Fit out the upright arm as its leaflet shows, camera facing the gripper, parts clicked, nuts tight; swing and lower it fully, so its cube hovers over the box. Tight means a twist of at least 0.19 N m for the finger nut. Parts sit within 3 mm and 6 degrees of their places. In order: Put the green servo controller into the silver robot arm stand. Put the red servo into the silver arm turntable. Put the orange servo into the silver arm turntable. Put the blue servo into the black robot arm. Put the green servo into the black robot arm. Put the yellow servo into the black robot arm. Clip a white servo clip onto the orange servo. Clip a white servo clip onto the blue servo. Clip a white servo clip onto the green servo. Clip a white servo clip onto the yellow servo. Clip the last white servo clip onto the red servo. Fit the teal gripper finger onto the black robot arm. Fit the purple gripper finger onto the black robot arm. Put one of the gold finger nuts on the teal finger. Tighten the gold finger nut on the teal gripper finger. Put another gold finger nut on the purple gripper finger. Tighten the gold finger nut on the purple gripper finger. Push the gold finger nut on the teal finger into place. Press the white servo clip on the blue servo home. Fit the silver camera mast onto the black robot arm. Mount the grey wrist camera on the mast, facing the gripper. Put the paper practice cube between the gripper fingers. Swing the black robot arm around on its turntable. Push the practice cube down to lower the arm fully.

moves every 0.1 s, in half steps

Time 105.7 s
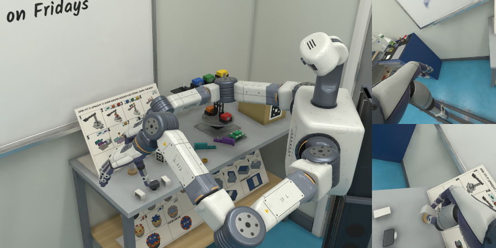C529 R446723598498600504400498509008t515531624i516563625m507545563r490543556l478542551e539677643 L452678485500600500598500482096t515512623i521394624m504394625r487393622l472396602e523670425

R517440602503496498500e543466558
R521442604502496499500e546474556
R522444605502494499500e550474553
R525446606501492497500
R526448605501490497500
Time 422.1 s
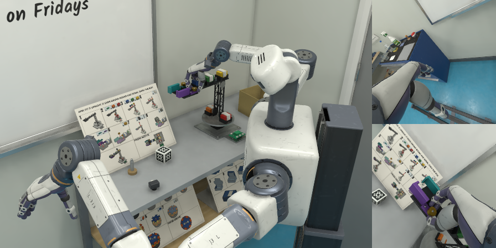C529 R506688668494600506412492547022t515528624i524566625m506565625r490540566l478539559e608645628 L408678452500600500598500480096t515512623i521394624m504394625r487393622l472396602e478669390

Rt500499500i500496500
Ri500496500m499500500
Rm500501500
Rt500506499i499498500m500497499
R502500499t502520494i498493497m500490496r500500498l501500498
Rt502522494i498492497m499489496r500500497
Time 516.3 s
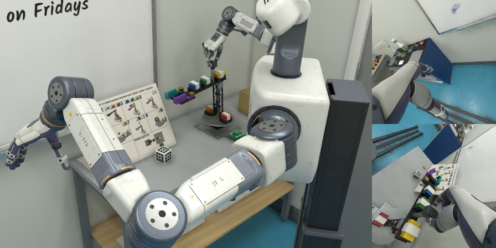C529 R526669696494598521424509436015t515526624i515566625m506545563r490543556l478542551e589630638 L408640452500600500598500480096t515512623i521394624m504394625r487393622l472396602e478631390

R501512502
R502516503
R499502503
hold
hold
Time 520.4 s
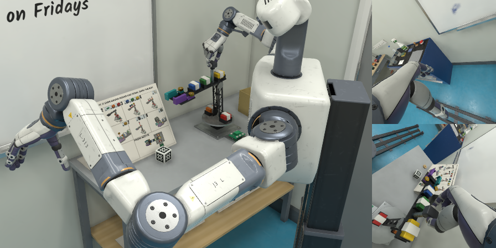C529 R527669696492597523424509435015t515526624i515567625m506545563r490543556l478542551e590630638 L408640452500600500598500480096t515512623i521394624m504394625r487393622l472396602e478631390

hold
R501502502
hold
hold
R501500502
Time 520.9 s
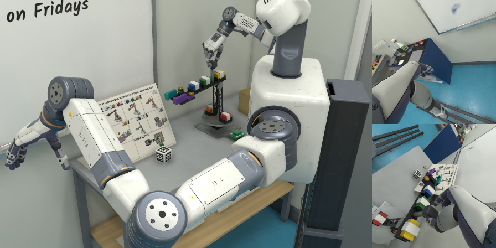C529 R527669696492597523424509435015t515526624i515567625m506545563r490543556l478542551e590630638 L408640452500600500598500480096t515512623i521394624m504394625r487393622l472396602e478631390

R501498502
R498498501503502501500
R496496501504502502500
R496496498504502502500
hold
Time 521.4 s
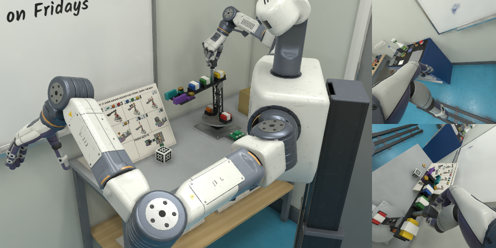C529 R526669696492597525423510436015t515526624i515567625m506545563r490543556l478542551e591630637 L408640452500600500598500480096t515512623i521394624m504394625r487393622l472396602e478631390

R497500499
hold
hold
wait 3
R497498499
R497500499
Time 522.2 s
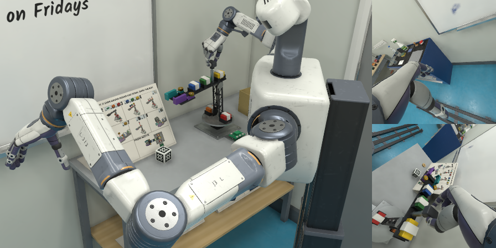C529 R526669696492597525423510437015t515526624i515567625m506545563r490543556l478542551e591630637 L408640452500600500598500480096t515512623i521394624m504394625r487393622l472396602e478631390

R499504498
R500508500
R500510500
R501510502
R503510501t501523493
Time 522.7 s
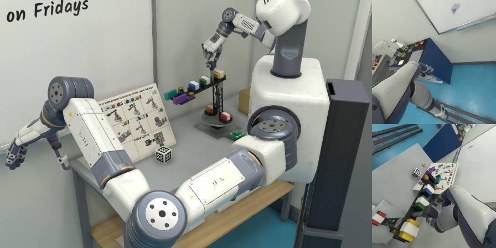C529 R526670696492597525423510436015t515526624i515567625m506545563r490543556l478542551e591631637 L408640452500600500598500480096t515512623i521394624m504394625r487393622l472396602e478631390

R503510501
R500510500
R500508500
hold
hold
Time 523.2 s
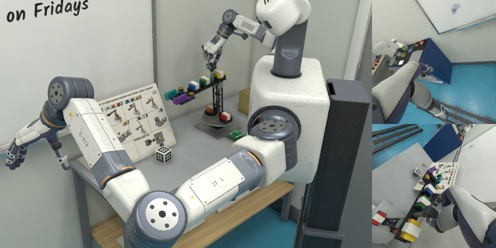C529 R526672696492596525423510437015t514526624i515567625m506545563r490543556l478542551e592631637 L408640452500600500598500480096t515512623i521394624m504394625r487393622l472396602e478631390

R501504502499500498500t502518495i503484495
Rt501506499i501494499
Rt500499500i500501500
Rt500497500i500503500
Rt500495500i500505500
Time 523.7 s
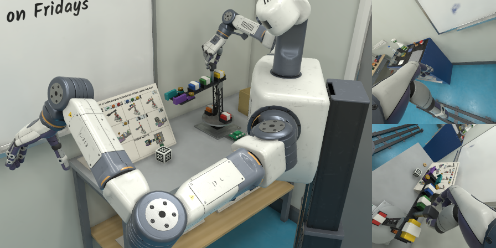C529 R526672696492597524423510437019t514523624i515569625m506545563r490543556l478542551e591631637 L408640452500600500598500480096t515512623i521394624m504394625r487393622l472396602e478631390

Rt500483500i500517500m500499505r500498503l500498504
Rt501484500i500517500m500498507r500498506l500499503
Rt501488500i500512500m500499509r500499504l501498506
Rt501496500m500500506r500500503l501500503
Rm500501504r500500502l500500503
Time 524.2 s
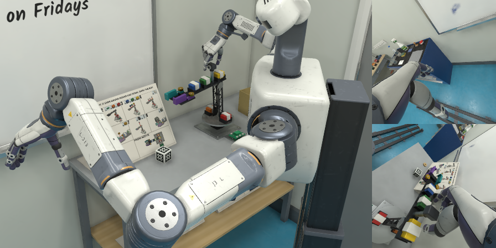C529 R526672696492597524423510437042t515507624i515586626m506543572r490541561l479540556e591631637 L408640452500600500598500480096t515512623i521394624m504394625r487393622l472396602e478631390

Rm500500502l500500502
Rr500500502
Rm500500501r500500502
Rr500500502l500500501
R499496498r500500502
R498476497500502500500
R494456492499506498500r500499501
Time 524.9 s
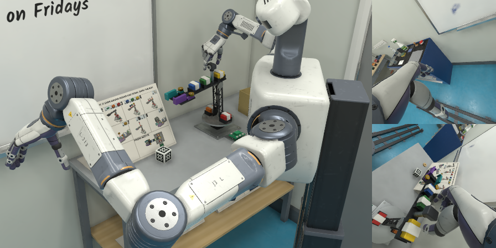C529 R526671696492597524423510437043t515507624i515586626m506544574r490541565l478540559e591630637 L408640452500600500598500480096t515512623i521394624m504394625r487393622l472396602e478631390

R480446473496514498500r500499501l501499501
R461452449493524497500
R446484430493530497500
R439518418494534499500
R434540414494534502500e527514490
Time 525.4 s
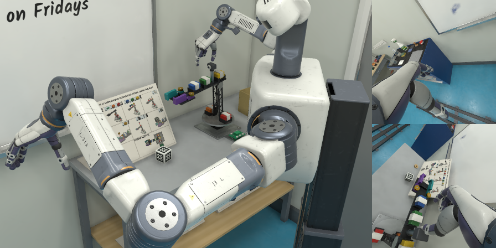C529 R516664683499598522412510453043t515507624i515586626m506544574r490540566l479539560e596631636 L408640452500600500598500480096t515512623i521394624m504394625r487393622l472396602e478631390

R433546417494532502500e516514492
R433548417494532502500
R433546417494532502500
R435550416494532502500
R433550417494532502500
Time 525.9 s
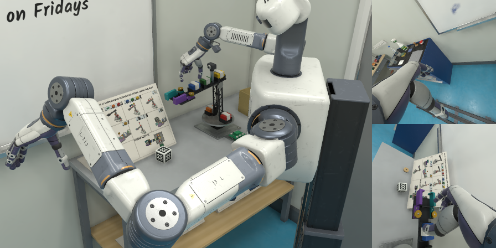C529 R500676662504599517403508479043t515507624i515586626m506544574r490540566l479539560e597632635 L408640452500600500598500480096t515512623i521394624m504394625r487393622l472396602e478631390

R435554421495534503500
R435558423493536504500
R440566427493536504500
R442574431493536504500
R446582440493538504500
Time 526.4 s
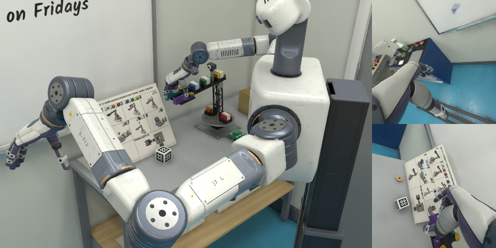C529 R484691644506599510400505508043t515507624i515586626m506544574r490540566l479539560e587628639 L408640452500600500598500480096t515512623i521394624m504394625r487393622l472396602e478631390

R451588448493540504500
R458598463493540504500
R469606475494540506500
R478612488496538508500
R484612498496536508500
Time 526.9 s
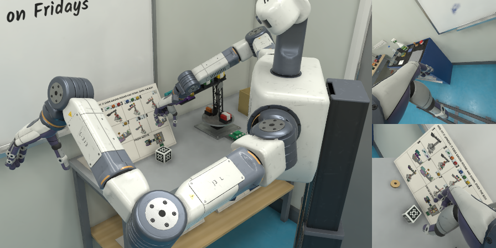C529 R475716635504600504408503540043t515507624i515586626m506544574r490540566l479539560e566627642 L408640452500600500598500480096t515512623i521394624m504394625r487393622l472396602e478631390

R489612505497534507500e420528495
R492608506497534507500e422532492
R493592504497526507500
R495572503498518504500
R497540502
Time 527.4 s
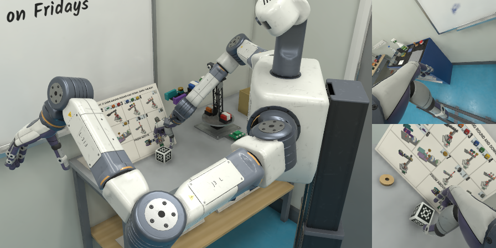C529 R472740636500600500420500560043t515507624i515586626m506544574r490540566l479539560e550635640 L408640452500600500598500480096t515512623i521394624m504394625r487393622l472396602e478631391

R498516501
hold
hold
R500498500500502500500
hold
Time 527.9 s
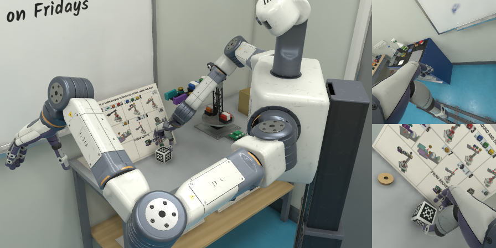C529 R472742636500600500421500562043t515507624i515586626m506544574r490540566l479539560e548636640 L408640452500600500598500480096t515512623i521394624m504394625r487393622l472396602e478631391

hold
R502522499t500502500i501498500
R501542497t500509500i501491500m500500498r500500498l500501498
R499538496t500503500i501497500m499500500r500500499l500501500
Rt500512499i500489499m500500498r500501498l500500498
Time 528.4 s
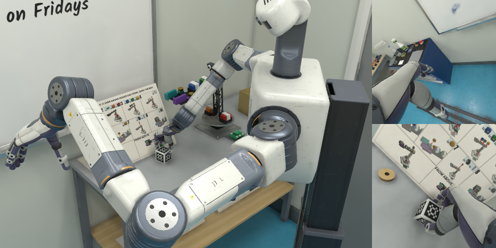C529 R472748635500600500421500562035t515513625i516581626m506544573r490540565l479540559e546640639 L408640452500600500598500480096t515512623i521394624m504394625r487393622l472396602e478631390

Rt500497500i500503500m500500501r500500501l500500501
hold
Rt500494500i500506500l500500501
R500500500t500497500i500503500m500500501
Rt500499500i500501500
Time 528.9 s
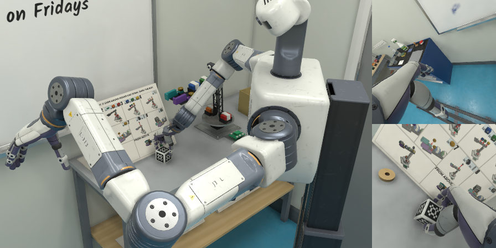C529 R472748635500600500421500562040t515509624i515584626m506544574r490540566l478539559e546640639 L408640452500600500598500480096t515512623i521394624m504394625r487393622l472396602e478631390

R498500501
hold
hold
hold
Rt500505500i500496500
hold
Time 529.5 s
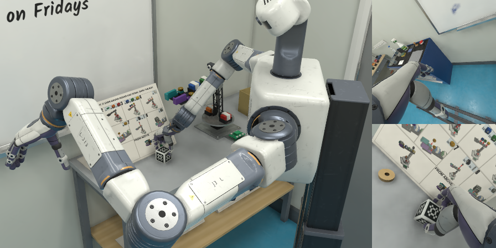C529 R472748635500600500421500562037t515511625i515582626m506544574r490540566l478539559e546640638 L408640452500600500598500480096t515512623i521394624m504394625r487393622l472396602e478631390

Ri500496500
Rt500504500i500495500
Ri500495500
Rt500499500i500499500
Rt500503499i500496499m500500499
Rt500508499i500492499m500500497r500500498l501500498
Rt501512499i501489499r500500497
Ri501490499m500500497l501500497
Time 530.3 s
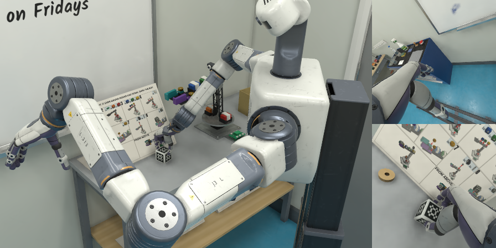C529 R472748635500600500421500562031t515515624i515577625m506544572r490540564l479539558e546640638 L408640452500600500598500480096t515512623i521394624m504394625r487393622l472396602e478631390

Rt500513498i501488498m500500497r500500497
Rm500500497r500500497l500500498
R501498502m500500497l500500498
R501486502m500500497r500500497l500500498
R500468500500502500500
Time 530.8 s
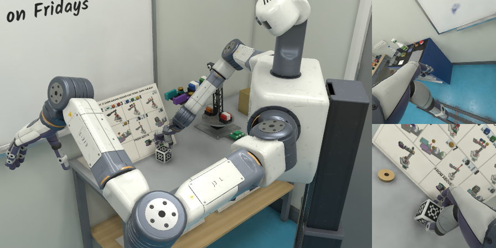C529 R472747635500600500421500562030t515515624i515577625m506544567r491540560l479539554e546639639 L408640452500600500598500480096t515512623i521394624m504394625r487393622l472396602e478631390

R498442501t501512499m500500497r500501497l500501498
R499420503e534460511
R498404504m500500497l500501498
R495396503499502498500m500501498r499501498l500501498
R496392505
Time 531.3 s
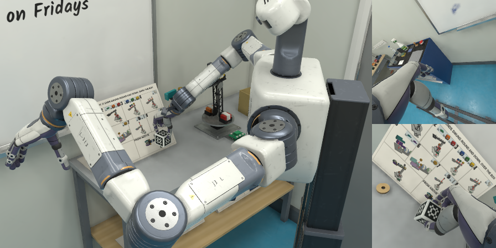C529 R471725636500600500423500563031t515515624i515577625m506544563r490541557l478541552e555631641 L408640452500600500598500480096t515512623i521394624m504394625r487393622l472396602e478631390

R496390505
R497392507501502497500t501513498r500502499l500501499
R498390508
R501390512501504497500
R503390515499506496500
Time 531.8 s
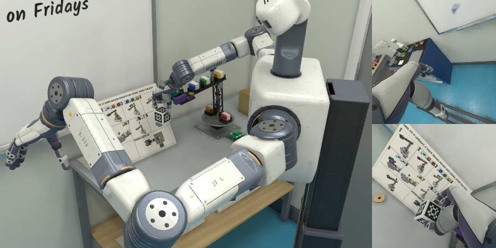C529 R471698638502600500424501565031t515515624i515577625m506545563r490543556l478542551e567626642 L408640452500600500598500480096t515512623i521394624m504394625r487393622l472396602e478631390

R507394522499506496500
R514398529500508493500
R524410547499512491500
R532426563499514488500
R540458579499514488500
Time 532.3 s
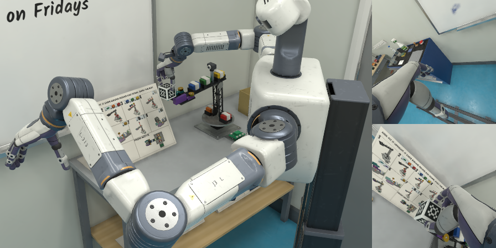C529 R477676649509600499430507571031t515515624i515577625m506545563r490543556l478542550e573624641 L408640452500600500598500480096t515512623i521394624m504394625r487393622l472396602e478631390

R544486584499516488500
R537508574499514491500
R527516554501510494500
R514514529
hold
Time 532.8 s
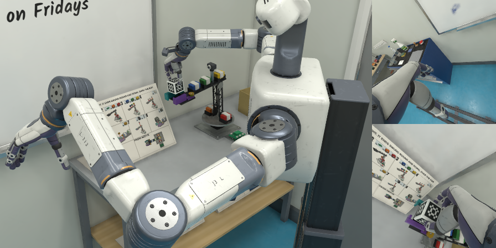C529 R484677663514599498437510577031t515516624i515577625m506545563r490543556l478542550e577625641 L408640453500600500598500480096t515512623i521394624m504394625r487393622l472396602e478631390

hold
hold
hold
R498502501
R497506499501500497500
R498510497
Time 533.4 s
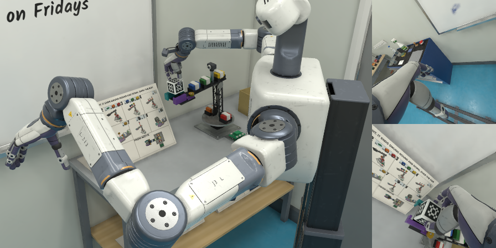C529 R484678663514599498437510577031t515516624i515577625m506545563r490543556l478542550e576625641 L408640452500600500598500480096t515512623i521394624m504394625r487393622l472396602e478631390

R499510498
R500510500
R499506503
R499504503
R497504502
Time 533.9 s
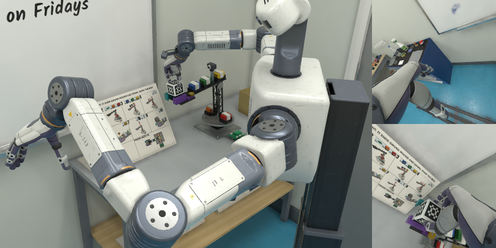C529 R484680663515599499437511577031t515516624i515577625m506545563r490543556l478542550e576625641 L408640452500600500598500480096t515512623i521394624m504394625r487393622l472396602e478631390

R497506499501498502500
R501508497505498504500
R504508495507500507500
R504510492510500508500
R504512492509500506500
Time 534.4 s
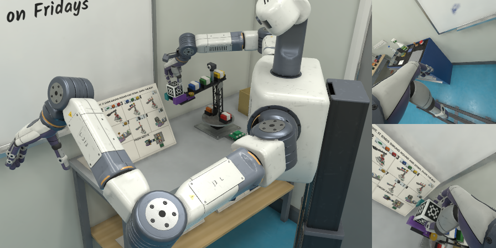C529 R484682662511599503436505577031t515515624i515577625m506545563r490543556l478542550e578626641 L408640452500600500598500480096t515512623i521394624m504394625r487393622l472396602e478631390

R504512495506498506500
R503512498503498505500
R502512499
R503512501
R501512502
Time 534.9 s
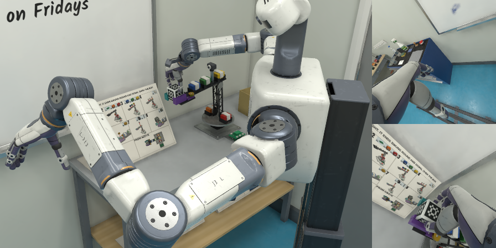C529 R485685662508599506436501576031t515515624i515577625m506545563r490543556l478542550e580626641 L408640452500600500598500480096t515512623i521394624m504394625r487393622l472396602e478631390

R501512502
R500512500t500512499
R501512502
hold
hold
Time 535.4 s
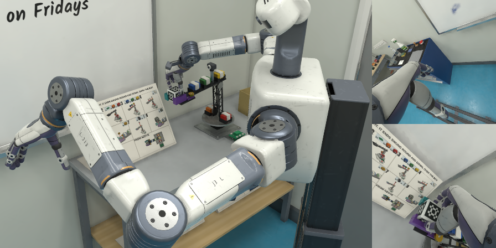C529 R485687662508599506436500577031t515515625i515577625m506545563r490543556l478542550e580626641 L408640452500600500598500480096t515512623i521394624m504394625r487393622l472396602e478631390

hold
Rt500506499i501494499
Rt500499500i500499500
Rt500498500i500502500
Rt500496500i500504500
Rt500495500i500506500m500499503r500499502l500499501
Rm500500506r500497503l501497503
Rm500498507r500498506l500498504
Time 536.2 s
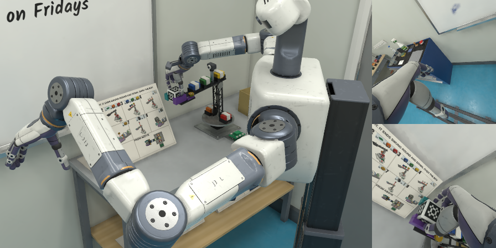C529 R485688662508599506436501577040t514509624i515584625m506544567r490541558l478540552e580626641 L408640452500600500598500480096t515512623i521394624m504394625r487393622l472396602e478631390

Rm500500506r500499504l501498506
Rm500500505r500500503
Rt500501500r500500502l501500504
R494490499499498498500m500500502r500500502l500500502
R483474497498496497500m500500501r500500502l500500502
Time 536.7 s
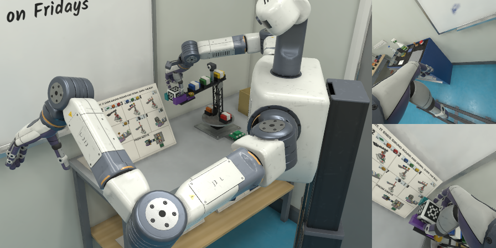C529 R484686662509599506435501576040t515509624i515584625m506544573r490540563l479539558e579626641 L408640452500600500598500480096t515512623i521394624m504394625r487393622l472396602e478631390

R462470494493490493500m500500501r500500502
R438482493487480487500r500500502
R420500491482474483500r500500502
R410510490480470480500
R407512490480470480500
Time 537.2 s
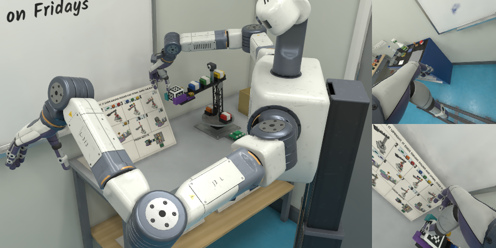C529 R468684660521598495423520561040t515509624i515584625m506544574r490540566l478539559e562624642 L408640452500600500598500480096t515512623i521394624m504394625r487393622l472396602e478631390

R407510490480470480500e378486483
R408510489481470482500e370488474
R407508490481470482500
R413510488482472483500
R421512490484478487500
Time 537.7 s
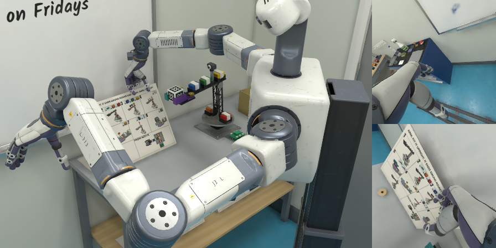C529 R446687656539591486416541535040t515509624i515584625m506544574r490540566l478539559e529623634 L408640452500600500598500480096t515512623i521394624m504394625r487393622l472396602e478631390

R445508493490486492500
R473504496
R496500501500498500500
hold
R502500503
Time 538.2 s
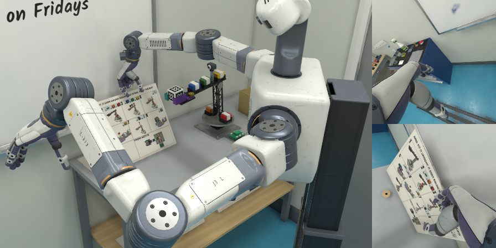C529 R441687655542589485415545529040t515509624i515584625m506544574r490540566l478539559e517625627 L409640452500600500598500480096t515512623i521394624m504394625r487393622l472396602e478631390

hold
R498500501 B499499500
B495493500
B486482500
B476470500
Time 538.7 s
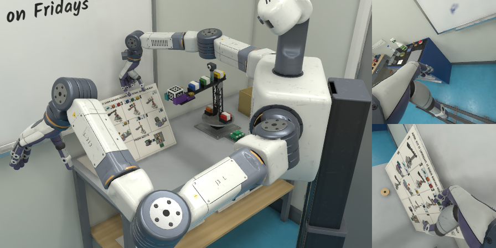C529 R444687658543589486416545530040t515509624i515584625m506544574r490540566l478539559e520625630 L412641455501600501598499480096t515512623i521394624m504394625r487393622l472396602e481631393

B469461501
B465455501
B466456501
B470461500
B477471500
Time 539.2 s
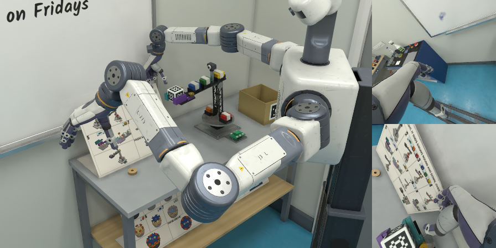C529 R467687678542590485415544529040t515509624i515584625m506544574r490540566l478539559e541625648 L435640475500600500598500480096t515512623i521394624m504394625r487393622l472396602e503631411

B486483500
hold
hold
hold
hold
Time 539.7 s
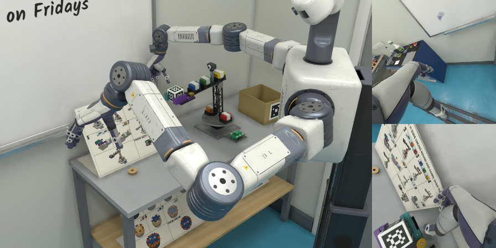C529 R468687679542589485416545529040t515509624i515584625m506544574r490540566l478539559e545625651 L436641476500600500598500480096t515512623i521394624m504394625r487393622l472396602e507631414

hold
hold
hold
hold
hold
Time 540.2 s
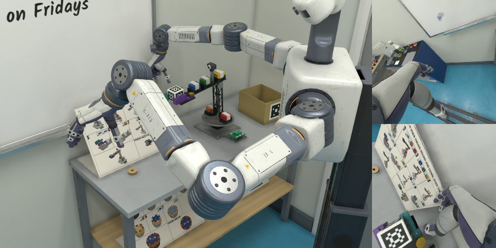C529 R469687680542590485415545529040t515509624i515584625m506544574r490540566l478539559e545625651 L437640476500600500598500480096t515512623i521394624m504394625r487393622l472396602e507631414

hold
hold
R501518502
R500538500
R501558502
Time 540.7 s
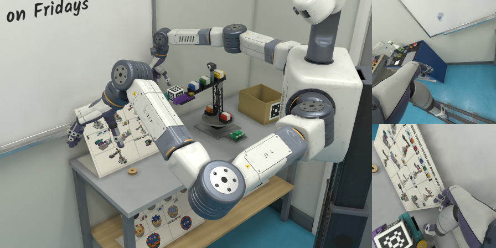C529 R469692680542589485415545529040t515509624i515584625m506544574r490540566l478539559e545627651 L437640476500600500598500480096t515512623i521394624m504394625r487393622l472396602e507631414

R503564505500502500500
R505560504
R504548499
R509528489
R518512476499500498500
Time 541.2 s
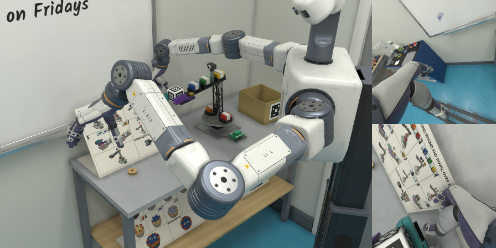C529 R470704679542589485416545530040t515509624i515584625m506544574r490540566l478539559e545633651 L437640476500600500598500480096t515512623i521394624m504394625r487393622l472396602e507631414

R528504462498500494500
R534502453496500491500t501499500
R545504441496500486500e536482522
R554504433494500484500t502496500
R563504429496500486500t502495500
